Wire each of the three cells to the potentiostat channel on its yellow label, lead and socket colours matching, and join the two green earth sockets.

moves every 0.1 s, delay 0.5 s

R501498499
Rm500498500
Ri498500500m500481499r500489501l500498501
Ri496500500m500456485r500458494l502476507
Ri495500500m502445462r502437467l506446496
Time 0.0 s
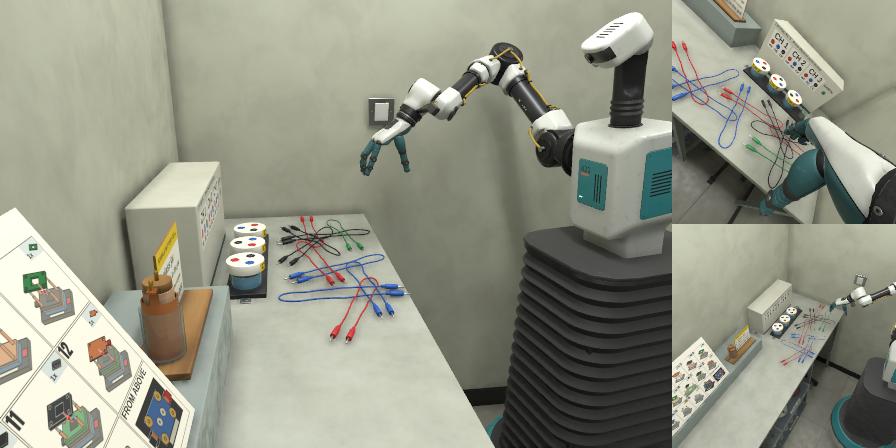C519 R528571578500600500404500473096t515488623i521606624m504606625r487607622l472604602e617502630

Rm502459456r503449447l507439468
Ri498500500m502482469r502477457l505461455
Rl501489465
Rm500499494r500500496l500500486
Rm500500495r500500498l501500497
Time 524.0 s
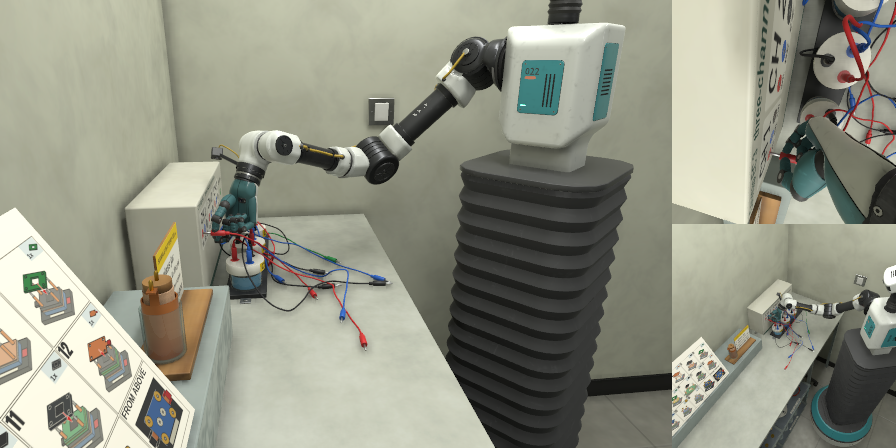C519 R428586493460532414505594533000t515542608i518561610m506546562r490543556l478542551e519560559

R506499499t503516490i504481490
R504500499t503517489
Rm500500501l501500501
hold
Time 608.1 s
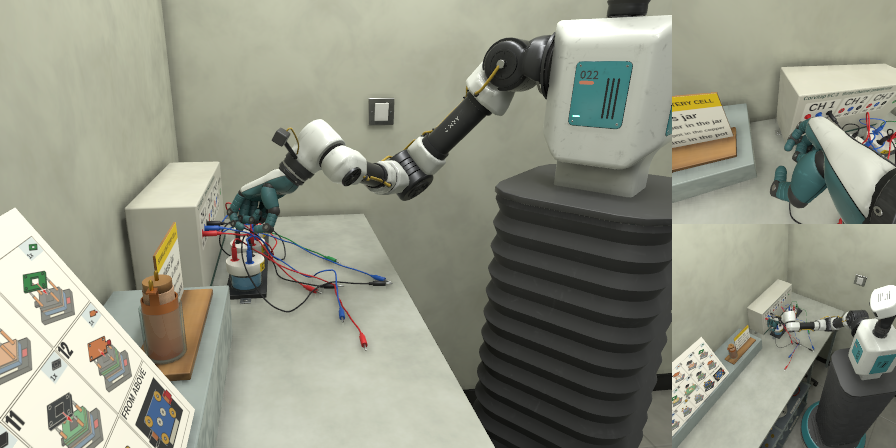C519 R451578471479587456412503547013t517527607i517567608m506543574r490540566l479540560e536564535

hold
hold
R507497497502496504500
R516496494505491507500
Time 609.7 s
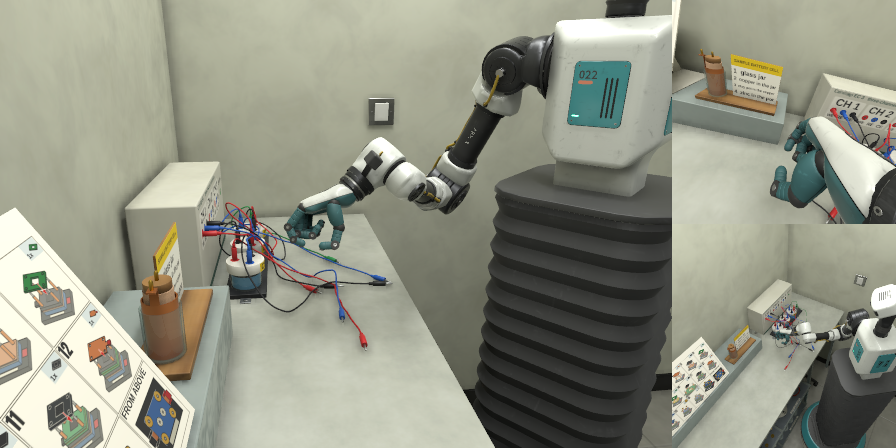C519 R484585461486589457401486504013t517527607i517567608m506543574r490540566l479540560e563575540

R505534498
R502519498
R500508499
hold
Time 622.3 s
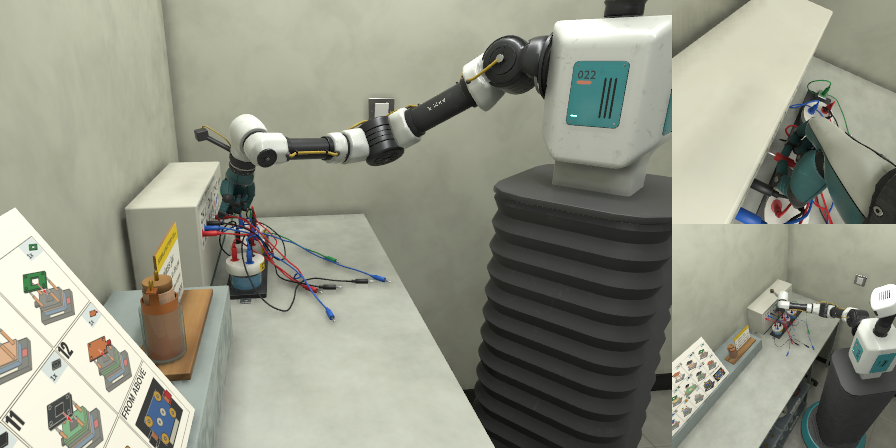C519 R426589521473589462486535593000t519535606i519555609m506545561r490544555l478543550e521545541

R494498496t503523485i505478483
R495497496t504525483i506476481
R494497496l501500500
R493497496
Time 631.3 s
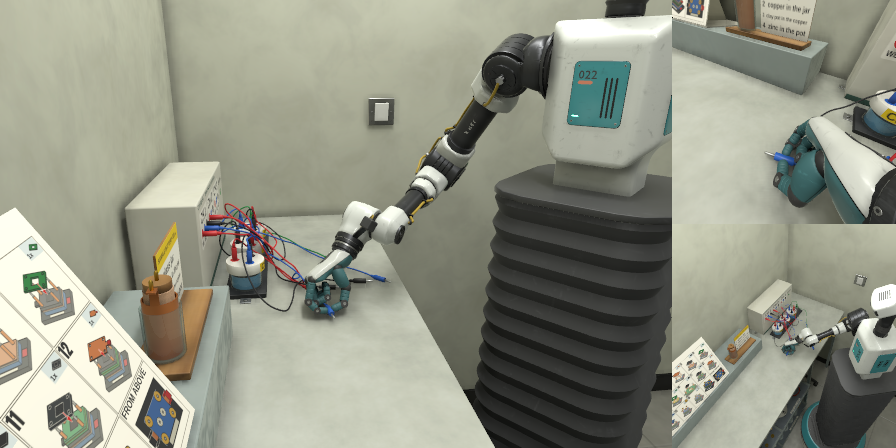C519 R490622473514587453404500471000t518536606i519556608m507544564r490540557l479541552e563564557

R502500499504521489500t503512493i501489493r500502499
R501500499503514493500t503514492i503487492r500501500
R500499499501507496500
R500499499t501510494i502490494
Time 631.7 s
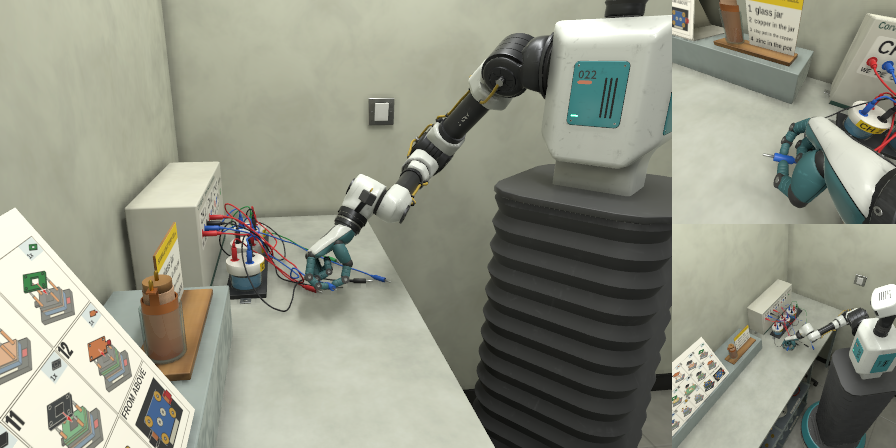C519 R490610473513589455401507485000t517535606i522556608m507545562r490541556l478542550e556556564

hold
R501499499501500500500
hold
hold
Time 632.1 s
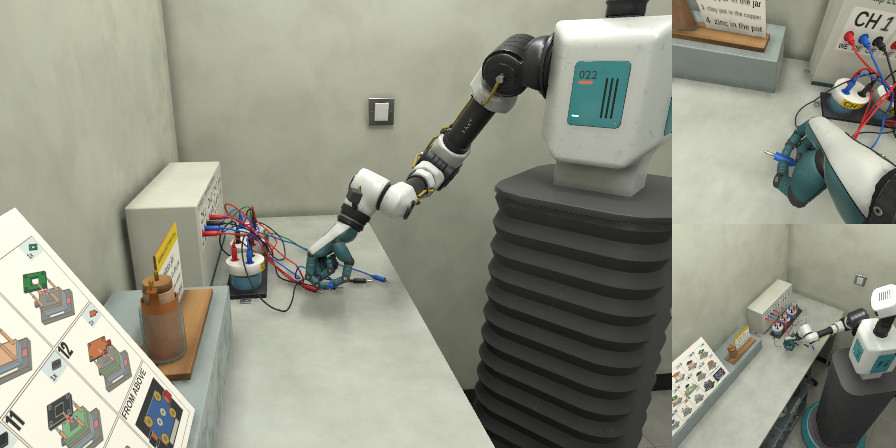C519 R491609473514589456403521512000t518535606i519556608m507545562r490543556l478542550e559564556

hold
hold
R500500499
R499501499
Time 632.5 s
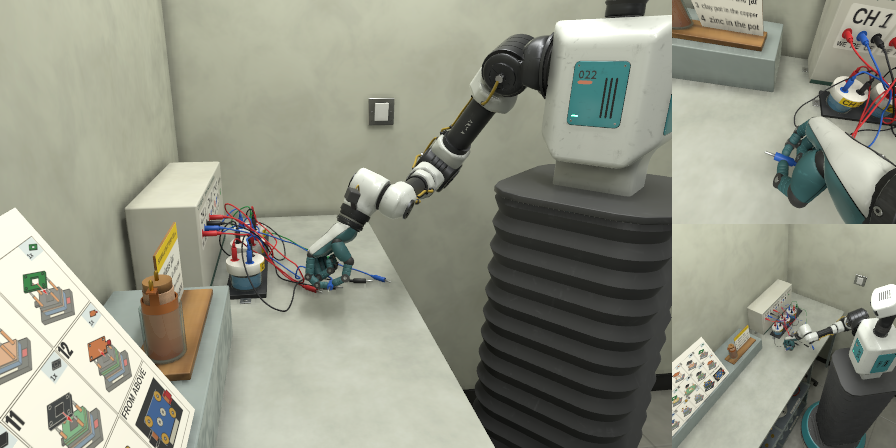C519 R491609473514589456403522513000t518535606i519556608m507545562r490543556l478542550e559564555

hold
hold
hold
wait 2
B499499498
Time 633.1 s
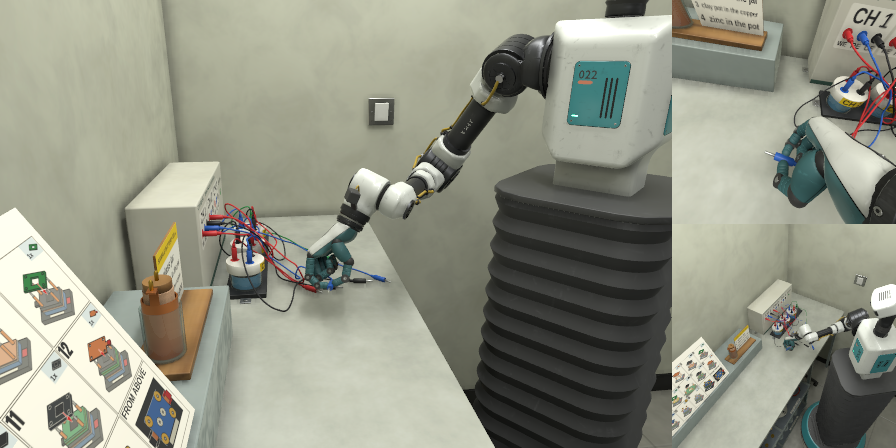C519 R490610473514589456403522512000t518535606i519556608m507545562r490543556l478542550e559565555

B495494495
B491488490
B486481485
B482476480
B479472476
B478471474
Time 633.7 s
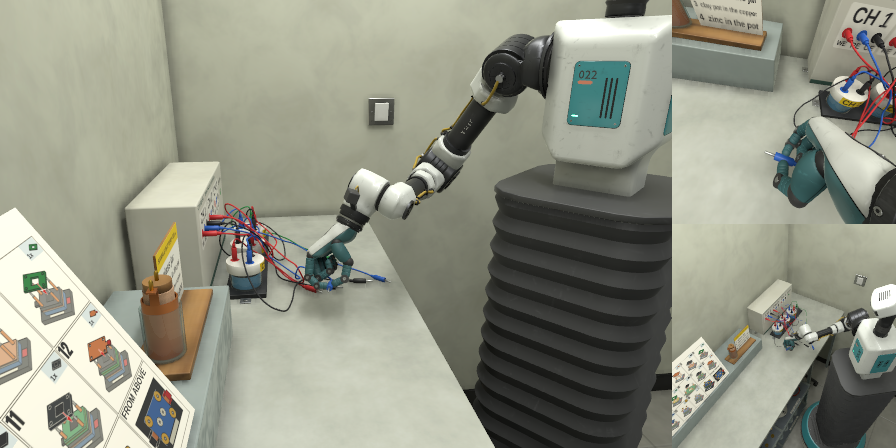C519 R490610474514589456403522513000t518535606i519556608m507545562r490543556l478542550e559565556

B477470474
B477470475
B478471476
B481475478
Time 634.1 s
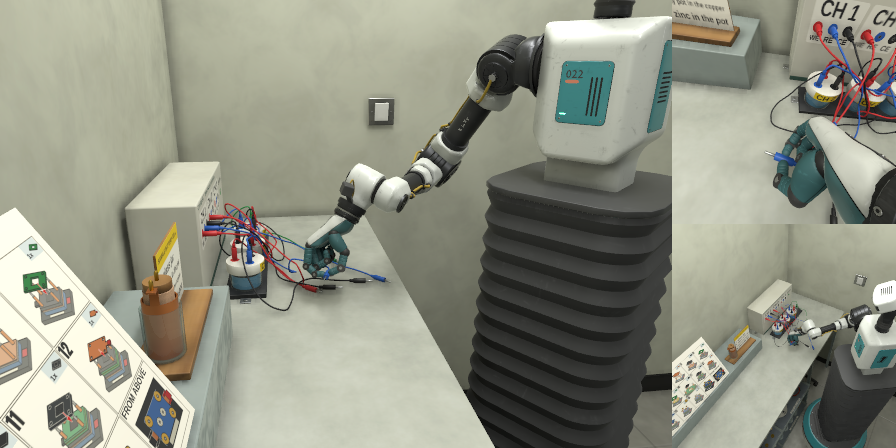C519 R488610491512589455404522518000t518535606i519556608m507545562r490543556l478542550e560564567

B485480482
B489485488
Rt501512495i502489494 B494491493
hold
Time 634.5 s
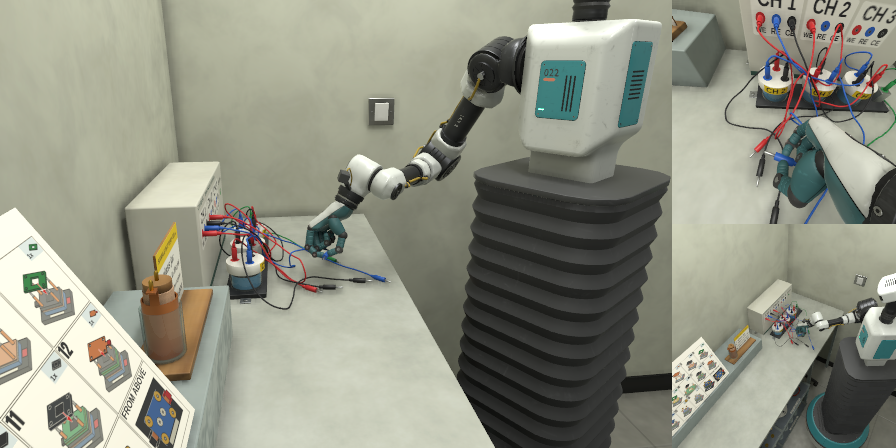C519 R487610517508589455406522525000t518535606i519556608m507545562r490543556l478542550e565565586

hold
hold
hold
hold
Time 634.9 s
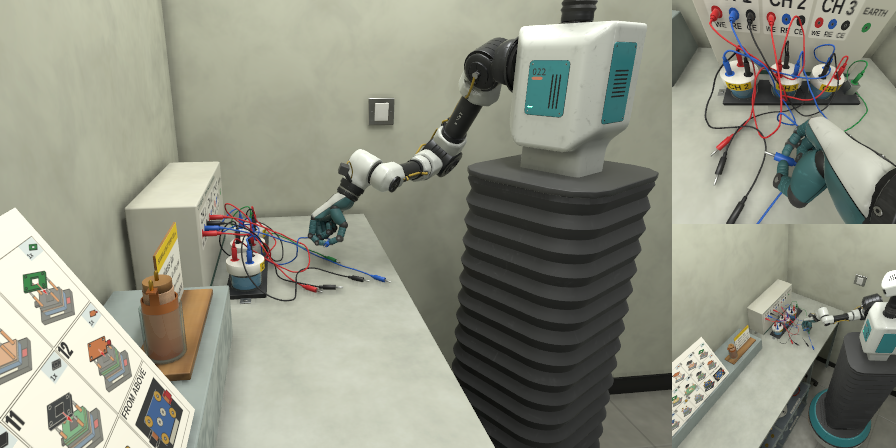C519 R488610533506589454407522529000t518535606i519556608m507545562r490543556l478542550e570565600

R500499500
hold
R500498498500501500500
R496495498500505498500
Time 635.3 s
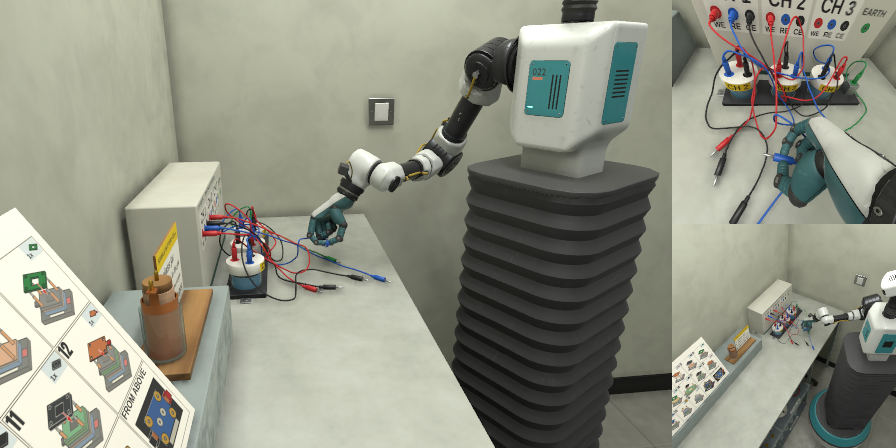C519 R488610533506589454407521529000t517535607i521556608m507545562r490543556l478542550e570565601

R490490498500511496500
R478480498500520496500
R467471498499527496500
R460467498497530497500t502514492i500487492
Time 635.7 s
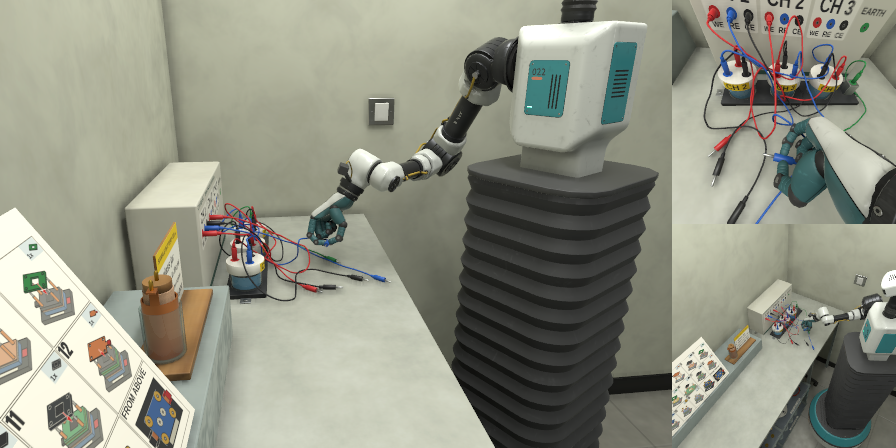C519 R488610533506589454407522530000t517535607i521556608m507545562r490543556l478542550e570565601

R459467499496530498500t502516490i500485490
R459467499494530498500t503519488i502483488
R460469498493530498500t503520487i504481486
R461473498492530498500t503522485i504479484
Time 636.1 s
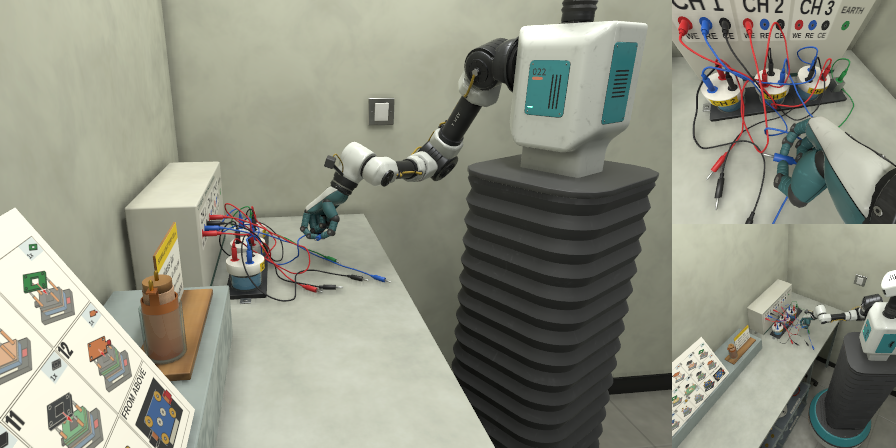C519 R481604533500588453416526548000t517535607i521556608m507545562r490543556l478542550e566567597

R460476498491529498500t504524483i506477482
R459486497490528498500
R457496496490526498500
R460508495493518498500
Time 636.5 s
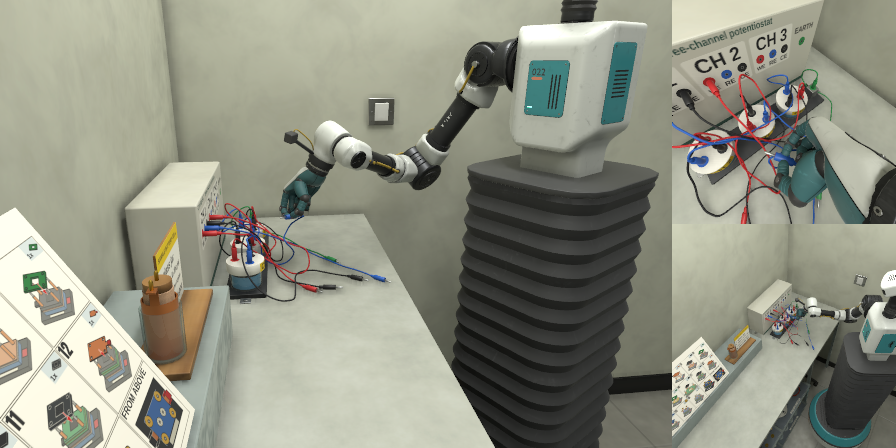C519 R463591533482585450445534576000t517536606i519556608m507545562r490543556l478542550e551570582

R465514495497508500500
R477514496499502501500
R488508498500500501500
R496503500
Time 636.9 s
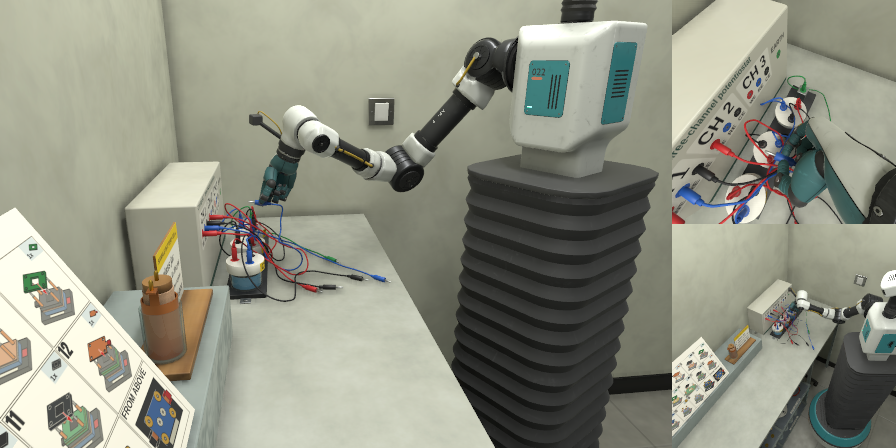C519 R443584532462578450485549586000t517536606i519556608m507545562r490543556l478542550e534566562

Rt503522486i505479485
R501498500t503518490i504483489m500501499r500501499l500500499
Rt502513493i503486492r500501498
Ri503487492r500500499
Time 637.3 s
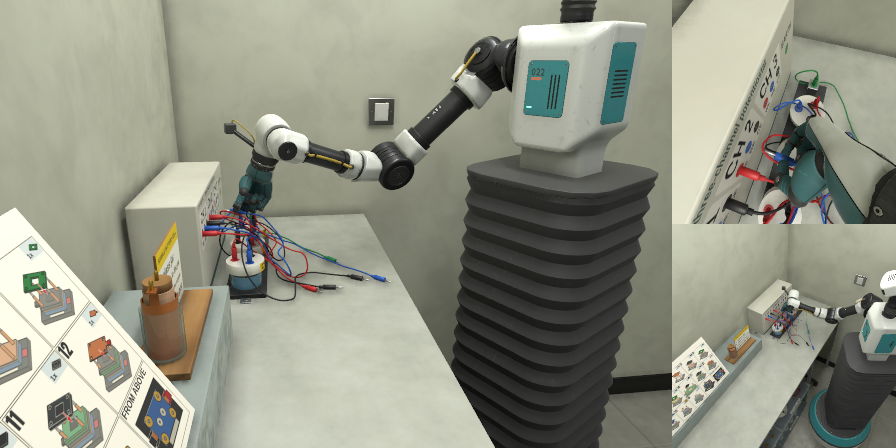C519 R431589530459577450492552585000t517536606i519556608m507545562r490543556l478542550e529562554

Rt502513493l500500501
hold
Rm500499501r500500501
R502497500
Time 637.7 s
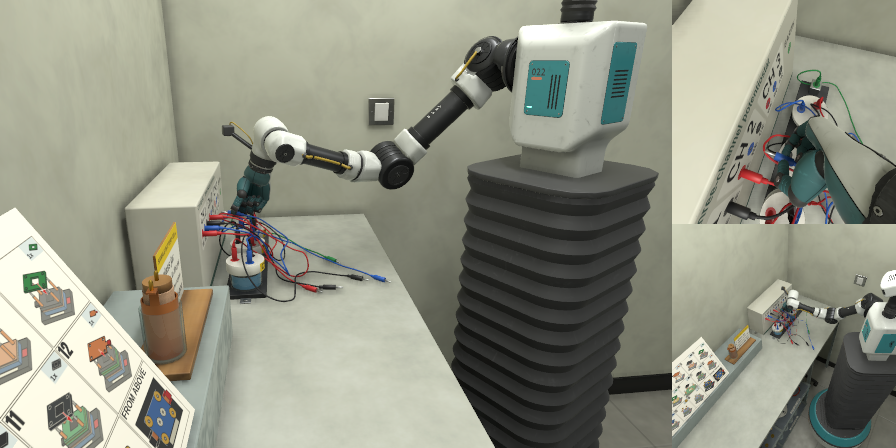C519 R431589530459577450492551585000t517536606i519556608m507545562r490544555l478542550e528562553

R503497501
hold
hold
hold
hold
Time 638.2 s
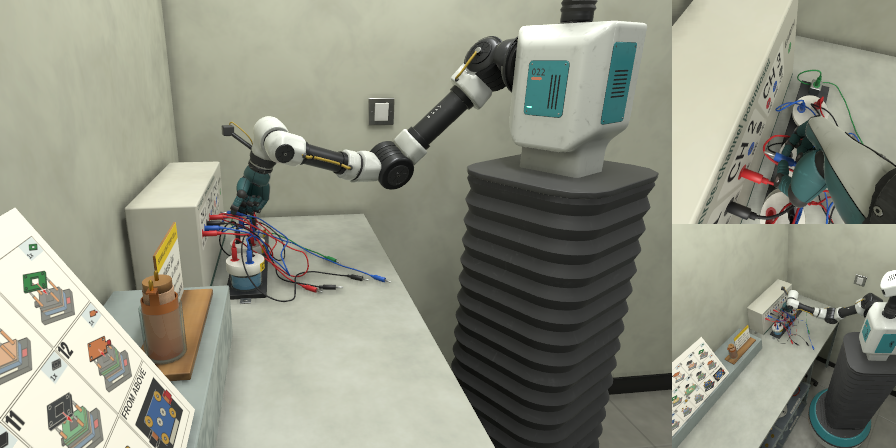C519 R431589530459577450492551585000t517536607i519556609m507545562r490543555l477542550e528562553

hold
R499497499500499498500
R497496498501498495500
R496496498501497494500
R496497498501497494500
R496497499501497494500
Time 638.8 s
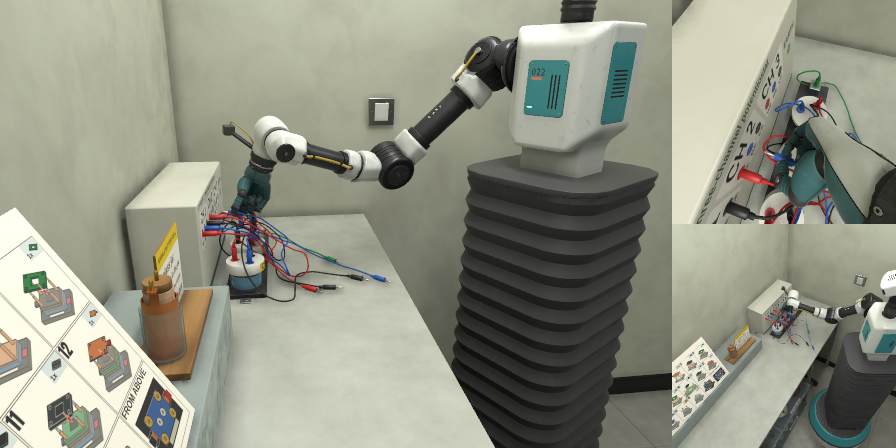C519 R431589531459577450492551586000t517536607i519555609m507545562r490544556l477542551e528562553

R496496499500497495500
R497496499500498497500
R497497500500499498500
R496497499
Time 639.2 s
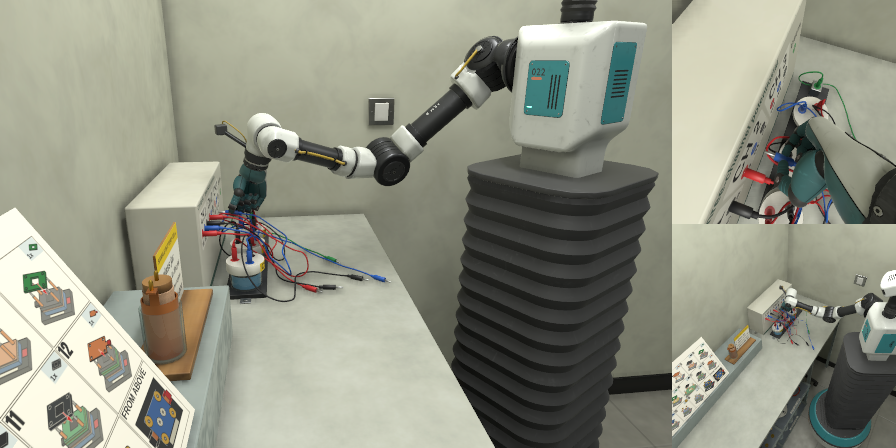C519 R429589530466579450493551586000t517536607i519556609m507545562r490544556l477542551e525559551

R496498499
R496498499
R497498499
hold
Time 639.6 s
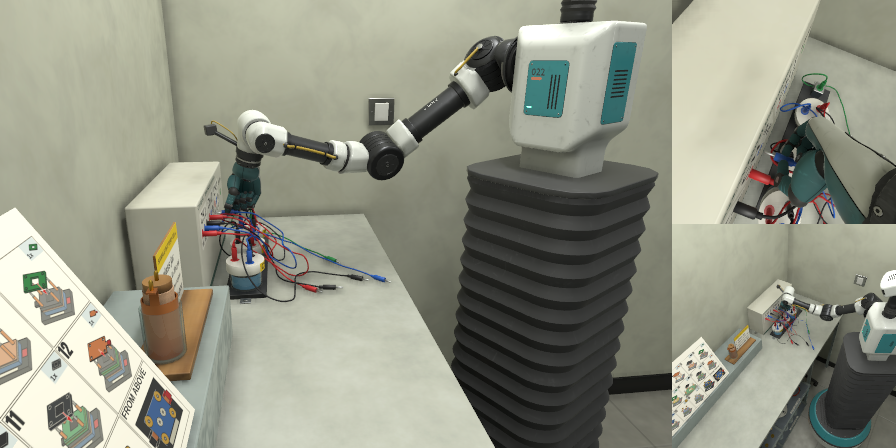C519 R427588530473582449493551586000t517536607i519556609m507545562r490544556l477542551e521555548

hold
hold
hold
hold
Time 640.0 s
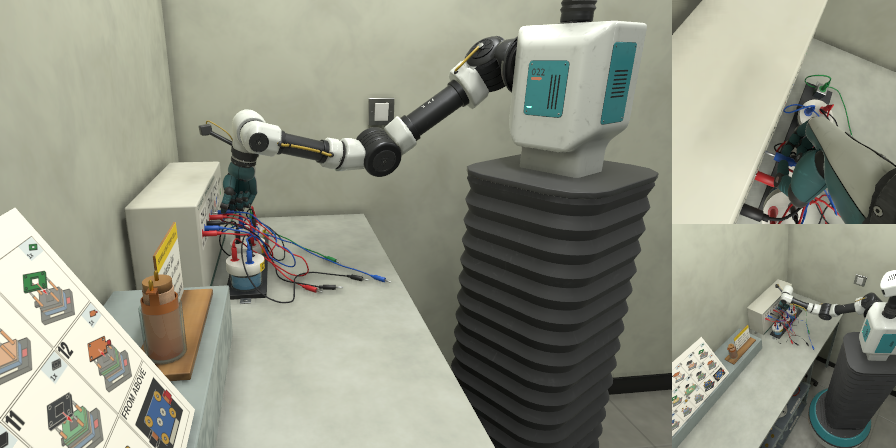C519 R425588530474582449493551586000t517536607i519556609m507545562r490544556l477542551e519552546

hold
R501497499
R499497499
R496497499
R495498499t502515491i503485490l501500500
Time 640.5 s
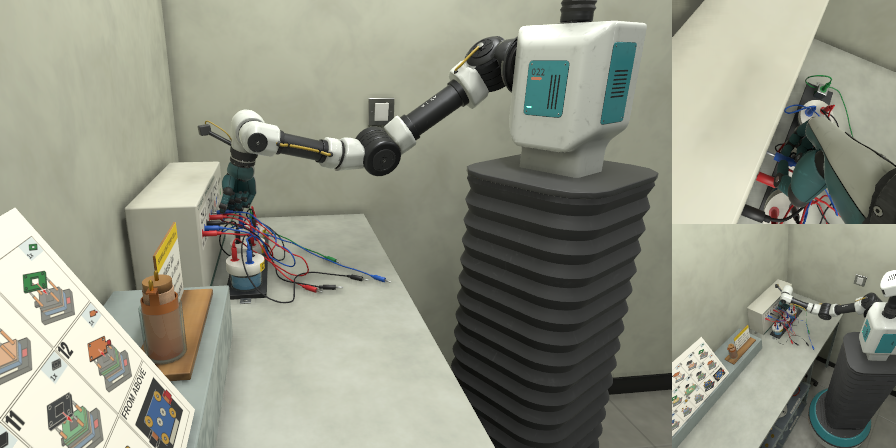C519 R425588529473582449493551586000t517536607i518556609m507545562r490544556l477542551e519551545

R494498498t503518490i504483489
R494497498t503520488i504481486
R495497498t504522486i505479484
R495496497t505524484i506477482
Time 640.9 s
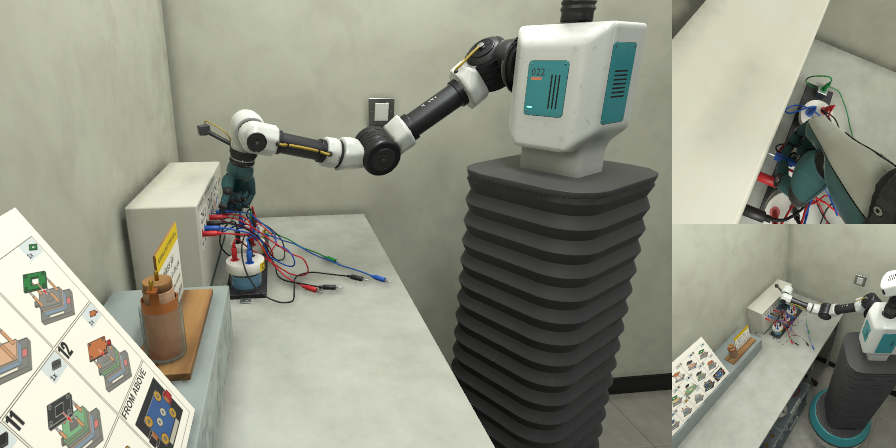C519 R424588529474582449493551586000t517536606i518556609m507545562r490544556l477542551e519551545

R494496497t505525483i506476481
R493496496
R492496496
R491495495
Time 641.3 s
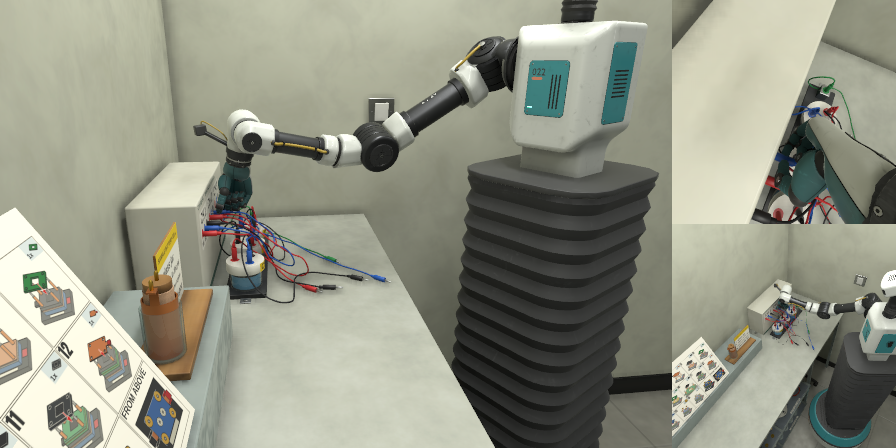C519 R422588529474582449494551586000t516536606i519556609m507545562r490544556l478542551e517548543

R490495495
R491495495
R492495495
R490495494
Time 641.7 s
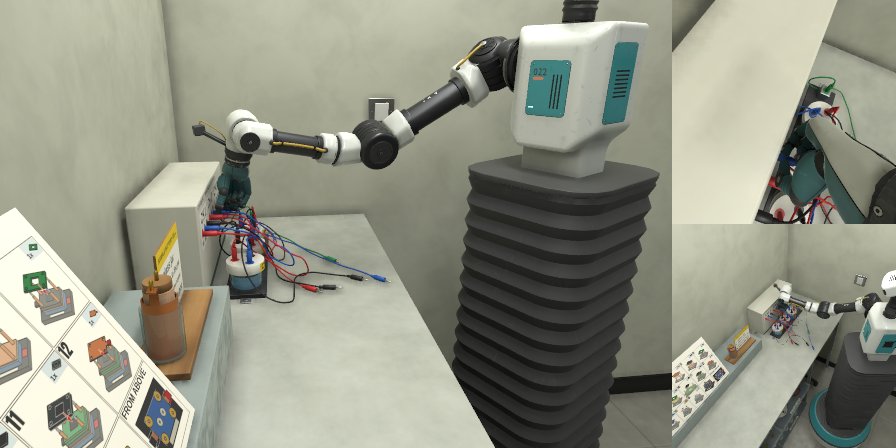C519 R422588529474582449494551586000t515537606i518556609m507545562r490544556l478542551e516547542

R489494494
R499500498500500500500
hold
hold
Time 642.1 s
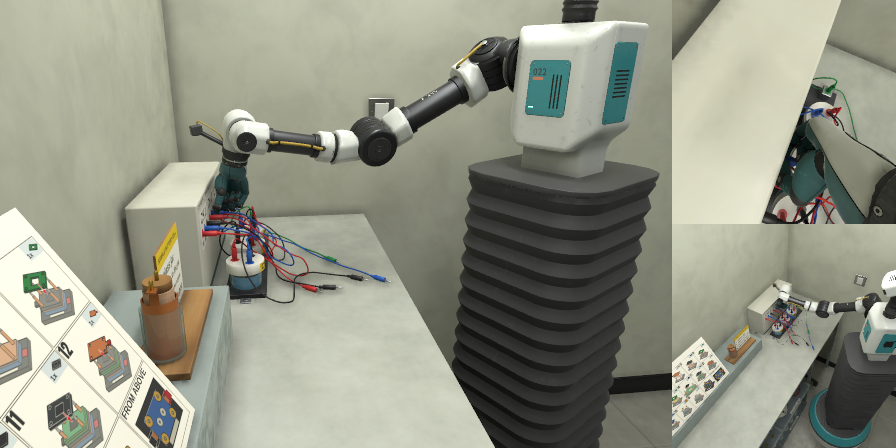C519 R421588529474582449494551586000t514537606i518556609m507545562r490544556l478542551e515545540

hold
hold
hold
R500500498t505516490i504483489
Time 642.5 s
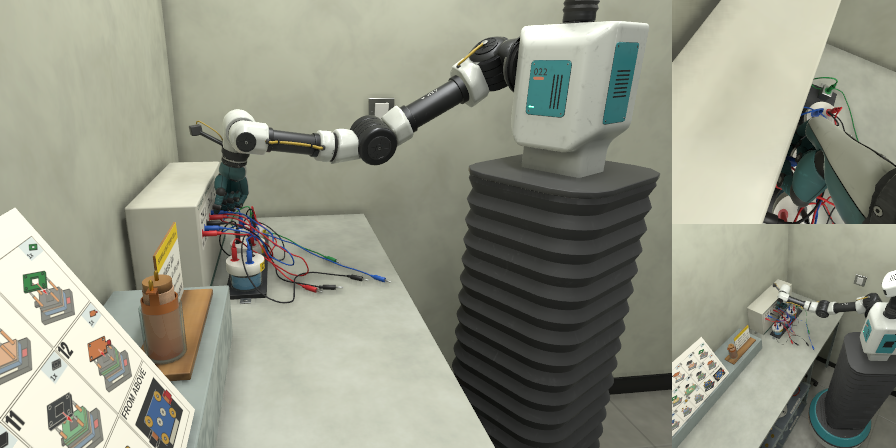C519 R420588529474582449495551586000t514537606i518556609m507545562r490544556l478542551e515544540

R501499499t501504498i501495498
Rt500498500i500501500
R501499499t500497500i500504500
R503495500t500494500i499508500m500500501r500499501l500500501
R506490503t502493501i499507499m500499506r500498503l500498504
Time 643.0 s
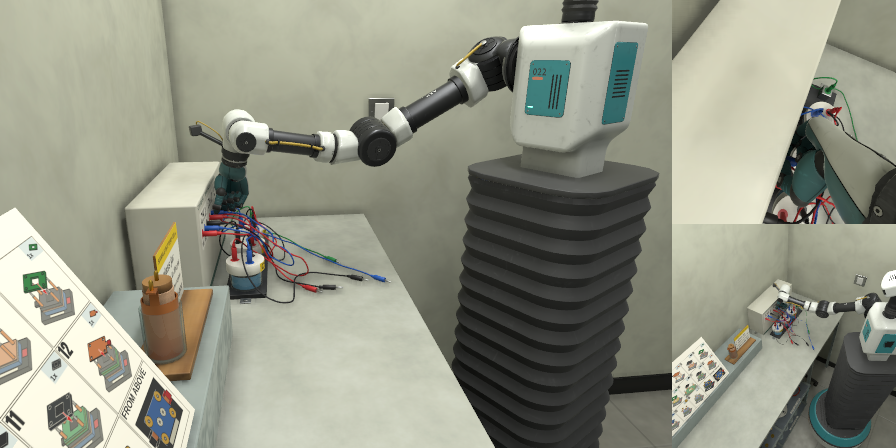C519 R421588529474582449495551586000t514537606i518556609m507545562r490544556l478542551e515545540

R511478510t503497501m500500507r500496505l500499503
R516467514500498500500t503497500i500504499m500500506r500498506l500499504
R521463516499489498500i500502500m499500506
R524466513497479495500i500501500r500500502l501498504
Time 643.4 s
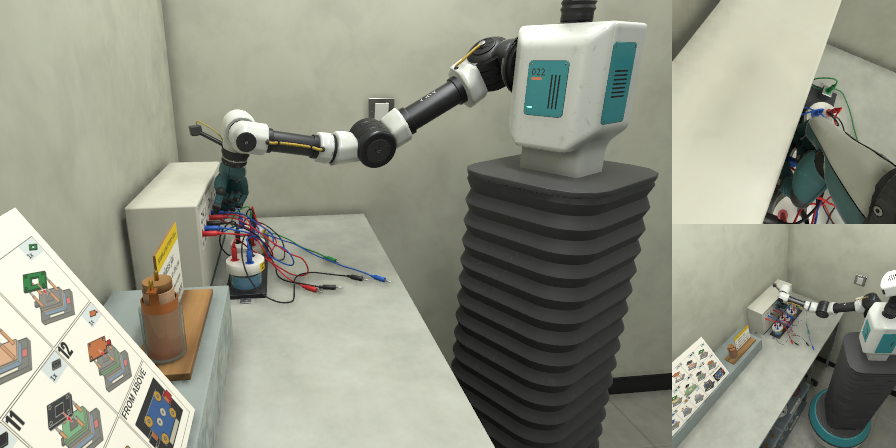C519 R420588529474582449495551586003t514534606i518559609m507545562r490543556l478542551e515546541

R525474508497472495500m500499504r500500502
R525481503497469496500r500500502l501499503
R525489499498468497500m500500501r500500502
R525492498498468498500r500500502
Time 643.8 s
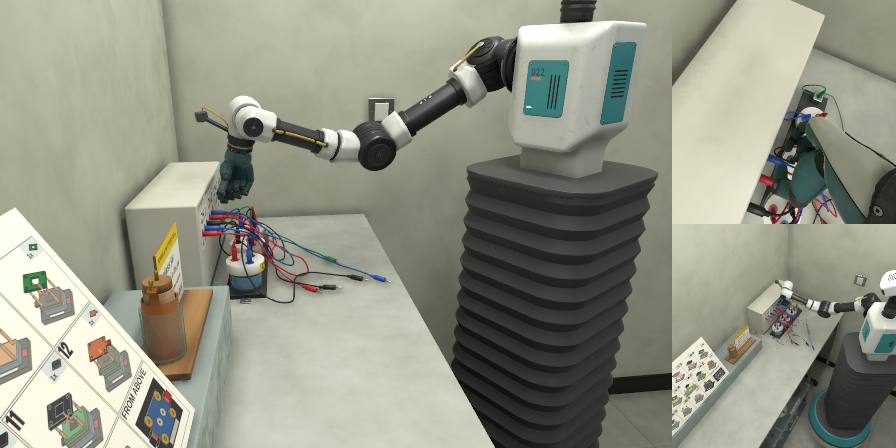C519 R425579533475582449492551586012t517529607i517566608m507544569r490540562l478541555e517548546

R525495496499469499500
R525497496498469500500
R525499495498469501500
R525501495498469501500
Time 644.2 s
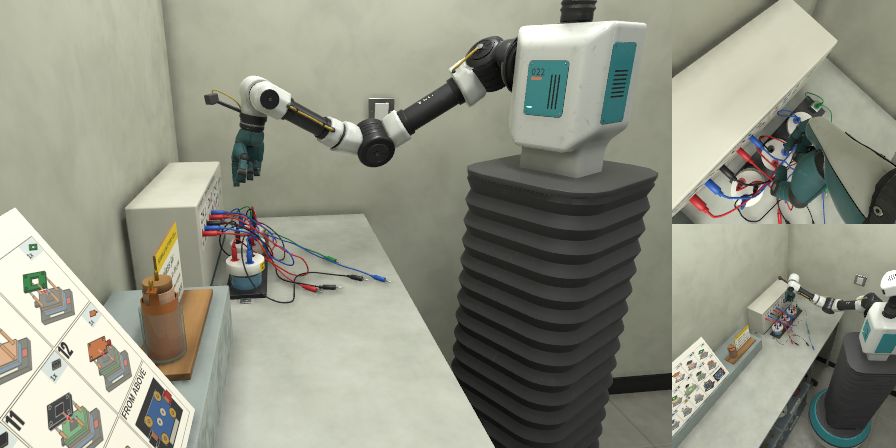C519 R436570535502581441464555575012t517528606i517567608m506543574r490540564l479539559e517549559

R526503493497469501500
R527505492496469502500
R527506493496469503500
R527508493496470503500
